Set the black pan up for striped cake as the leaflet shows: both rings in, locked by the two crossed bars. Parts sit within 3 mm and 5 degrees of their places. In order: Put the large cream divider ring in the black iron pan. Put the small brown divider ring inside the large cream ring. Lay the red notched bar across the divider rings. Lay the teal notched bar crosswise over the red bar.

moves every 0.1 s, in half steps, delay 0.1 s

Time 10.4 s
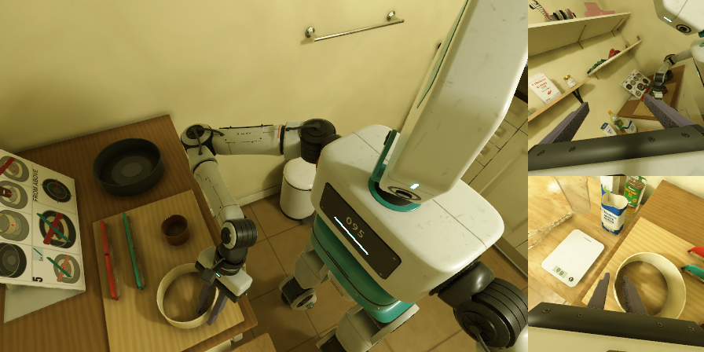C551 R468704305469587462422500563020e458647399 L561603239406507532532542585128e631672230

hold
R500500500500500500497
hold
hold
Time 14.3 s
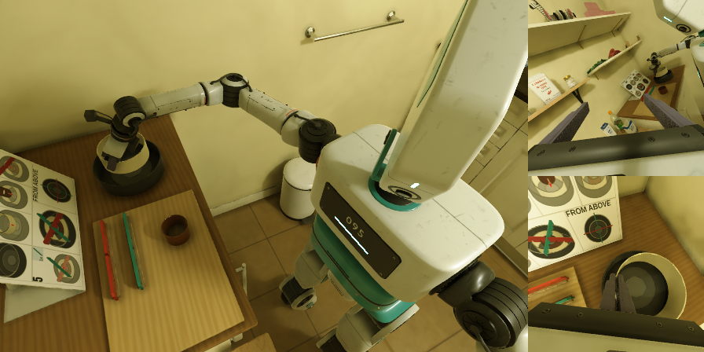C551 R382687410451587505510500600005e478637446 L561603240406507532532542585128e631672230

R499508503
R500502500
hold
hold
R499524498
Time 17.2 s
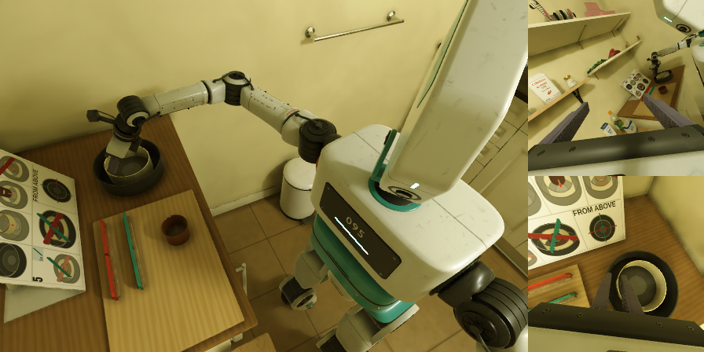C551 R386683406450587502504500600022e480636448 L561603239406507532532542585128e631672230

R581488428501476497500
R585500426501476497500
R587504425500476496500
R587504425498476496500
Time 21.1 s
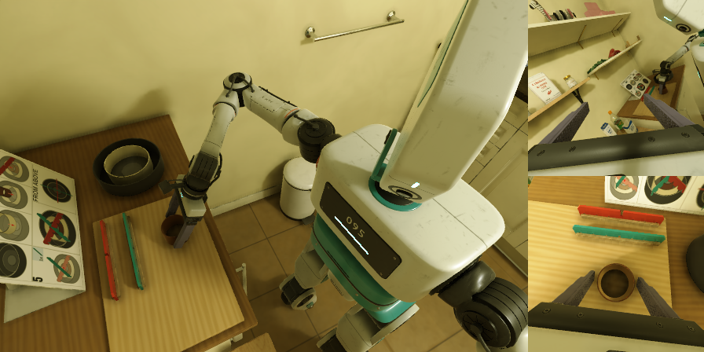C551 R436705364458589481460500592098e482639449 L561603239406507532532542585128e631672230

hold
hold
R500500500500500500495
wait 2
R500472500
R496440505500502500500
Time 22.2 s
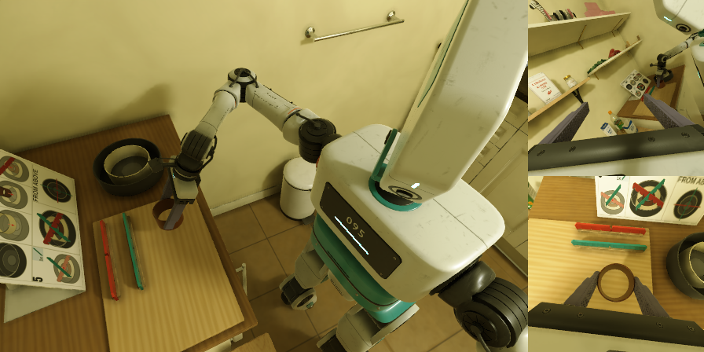C551 R431689370457589483465501594076e484636452 L561603239406507532532542585128e631672230

R438482578500520500500
R434492579501520502500
R435500581501518502500
R435500581501518502500
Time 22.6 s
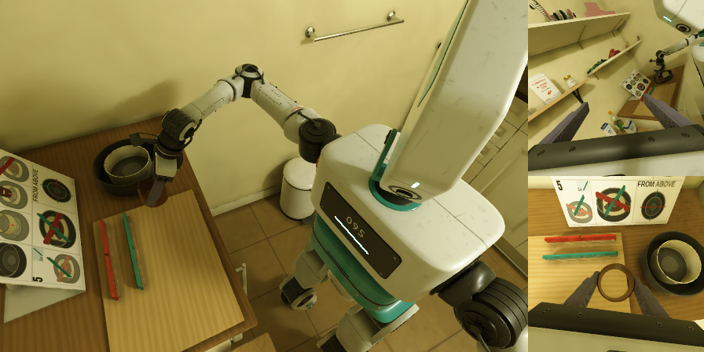C551 R417685387455589490479501598076e489635455 L561603239406507532532542585128e631672230

R437498580501520502500
R437500580501520502500
R434500579500518500500
R434498579500518500500
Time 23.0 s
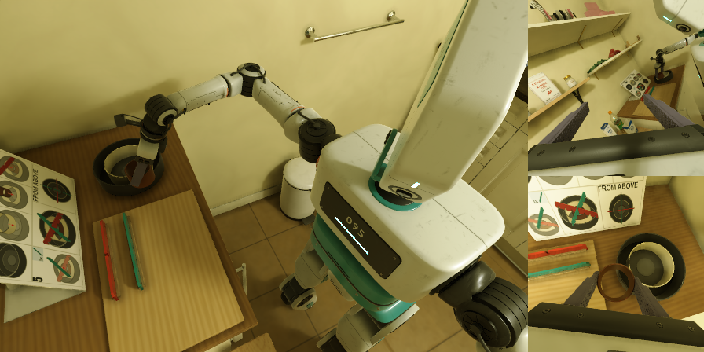C551 R403685404454589496493501600076e490635456 L561603239406507532532542585128e631672230

R437500580501520502500
R438502578502518504500
R445508566503514501500
R456512554503510501500
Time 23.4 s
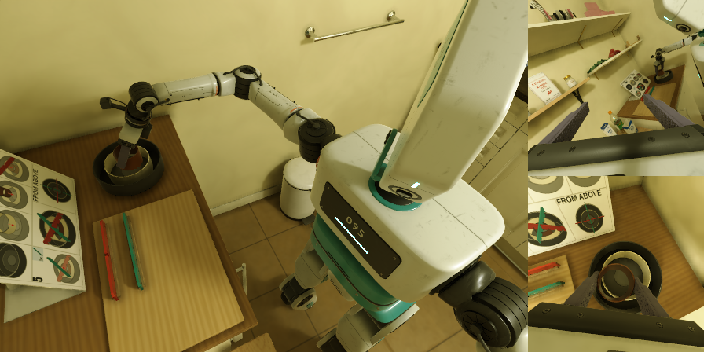C551 R389686422454589502506501600076e487636454 L561603239406507532532542585128e631672230

R472516536501506502500
R483516519
R492512507
R498506501
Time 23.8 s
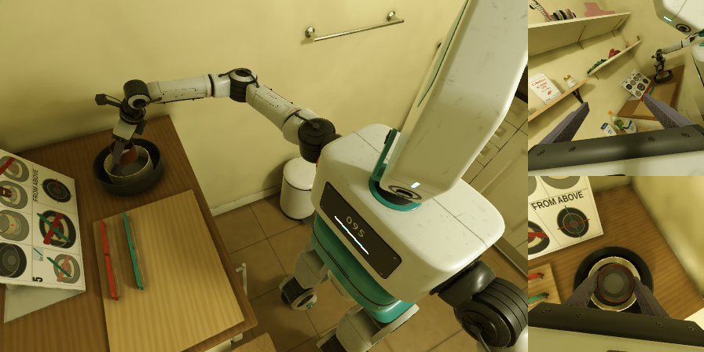C551 R383689428454589504510500600076e485637452 L561603240406507532532542585128e631672230

hold
hold
hold
R499524498
R499550498
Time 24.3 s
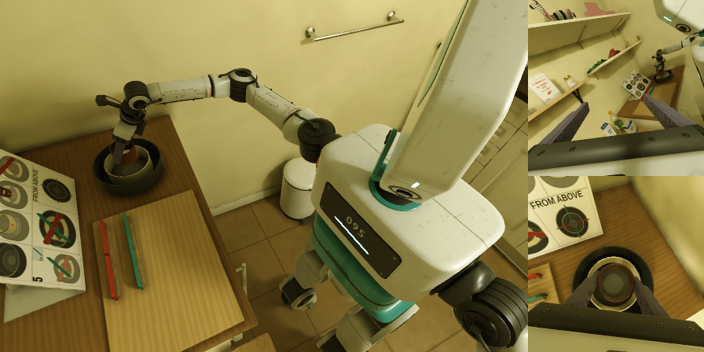C551 R383689428454589504510500600076e485637452 L561603239406507532532542585128e631672230

R499560498
R499558498
R500546500
R500532500
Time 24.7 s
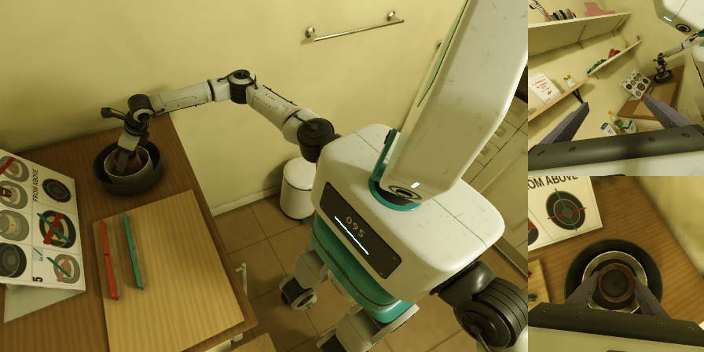C551 R383701428454589504510500600076e484638452 L561603240406507532532542585128e631672230

R500516500
R500508500
hold
hold
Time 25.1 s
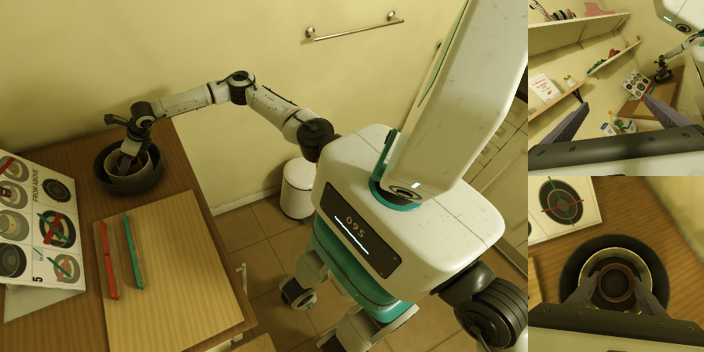C551 R383706428454589504510500600076e484639452 L561603239406507532532542585128e631672230

hold
R500504500500500500512
hold
hold
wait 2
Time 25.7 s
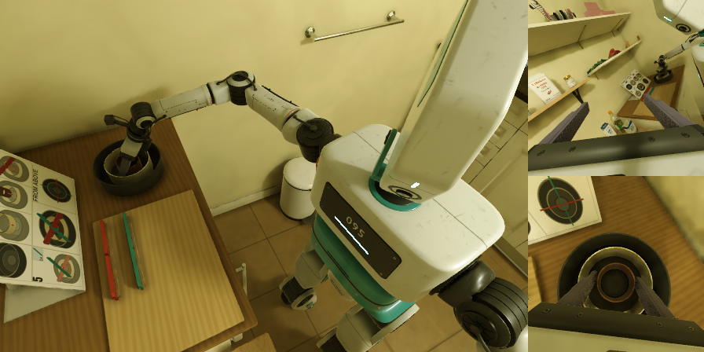C551 R383706428454589504510500600088e484639451 L561603239406507532532542585128e631672230

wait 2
R500464500
R502426499
R501406490
R501408477500502500500
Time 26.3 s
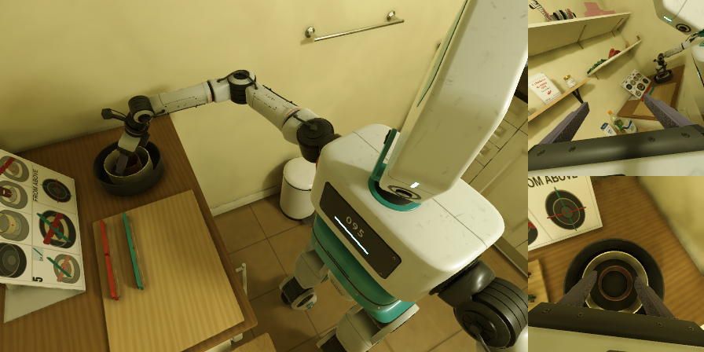C551 R383698428454588504510500600088e485638452 L561603240406507532532542585128e631672230

R504434445500512500500
R507462417502524499500
R506484403502532499500
R506496403500538500500
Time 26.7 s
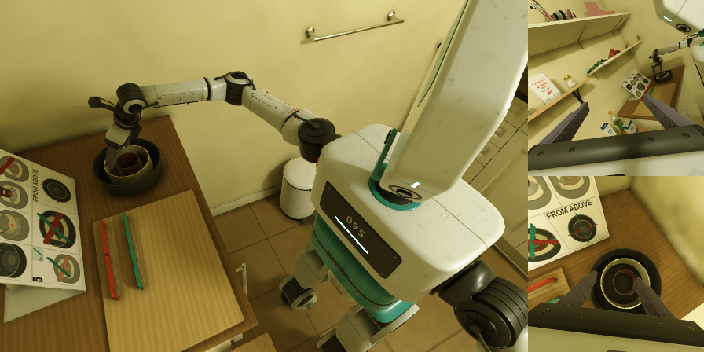C551 R384683417454589509519500598088e480638447 L561603240406507532532542585128e631672230

R508500407500538500500e445504430
R510500406500538500500e449500423
R510500406501538502500
R512502405503538501500
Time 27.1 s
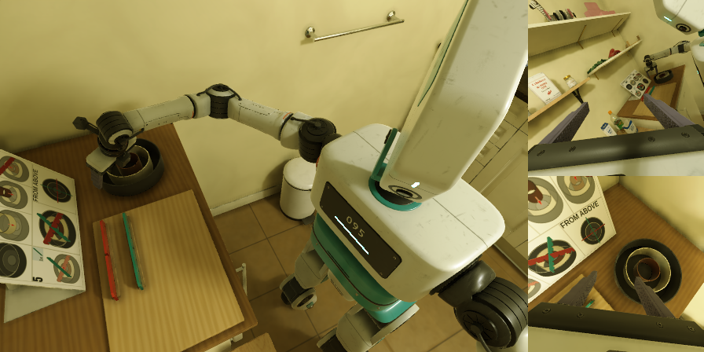C551 R386683396459588521546500589088e468639432 L561603240406507532532542585128e631672230

R510500406500538500500
R509500404500536500500
R512500405500536500500
R512502405501536502500
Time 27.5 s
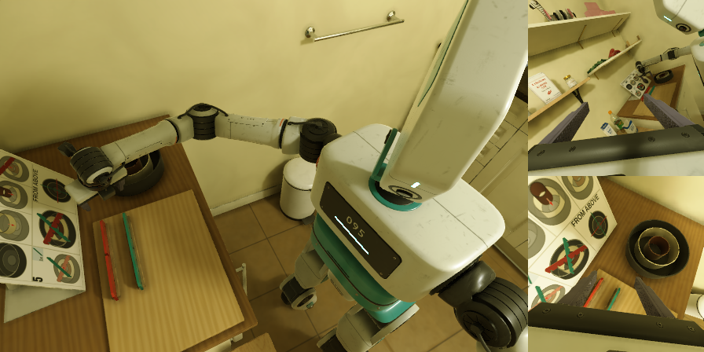C551 R389683375466588533569500572088e459639409 L561603240406507532532542585128e631672230

R512508405501536502500
R511516407500536500500
R508528427500526500500
R505536451501514502500
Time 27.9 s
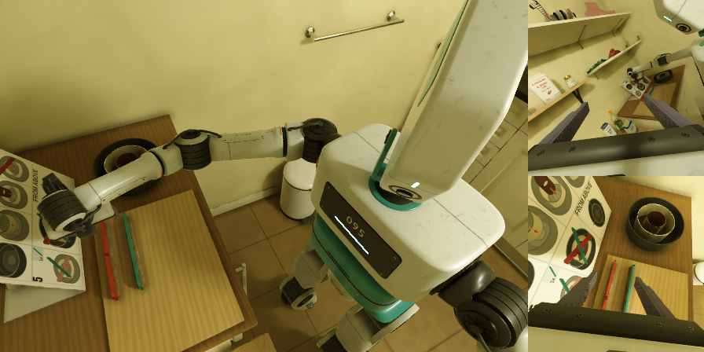C551 R391684354477588541587499550088e458637380 L561603239406507532532542585128e631672230

R501530477
R498518492
hold
R500502500
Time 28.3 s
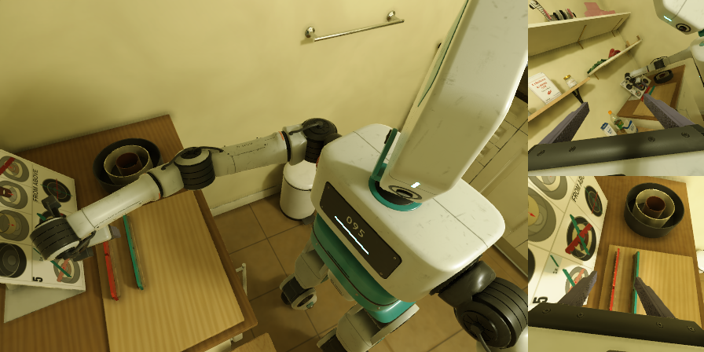C551 R392690347479588543590500544088e461638369 L561603239406507532532542585128e631672230

hold
hold
R500520500500500500460
R499542503500500500460
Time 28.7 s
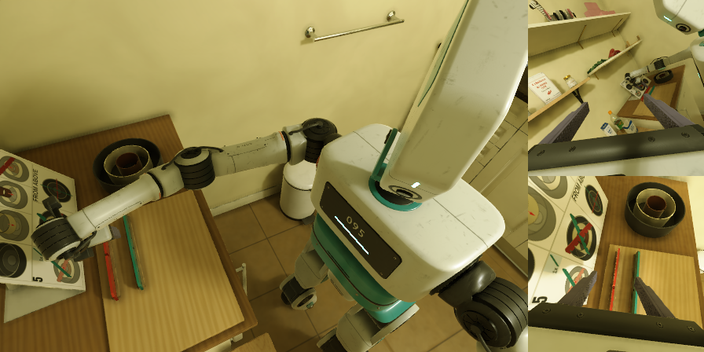C551 R392691347479588543590500544088e461638370 L561603239406507532532542585128e631672230

R499552503500500500460
R500550500
R499542498498500501460
R499532498498500501477
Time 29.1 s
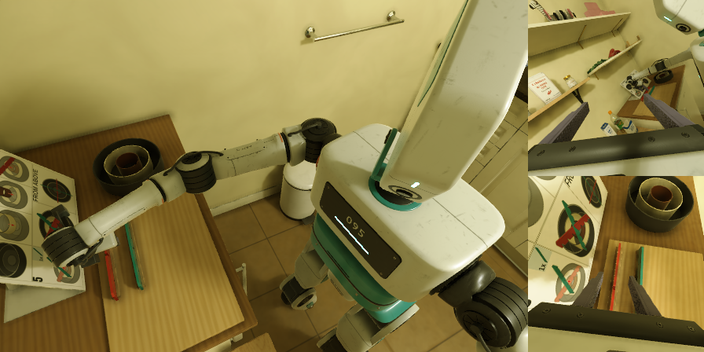C551 R392701348479588543590500544049e461643370 L561603240406507532532542585128e631672230

R500520500
hold
R500502500
hold
